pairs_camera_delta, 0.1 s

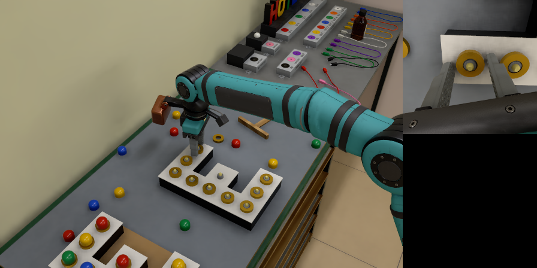R -12 36 1265, 2 76 65, -31 62 -72, 44. Camera 927, -2 -75 -66

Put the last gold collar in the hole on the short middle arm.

position x=+10 y=-32 z=-9 rotation rx=+0.4 ry=+1.7 rz=+1.8
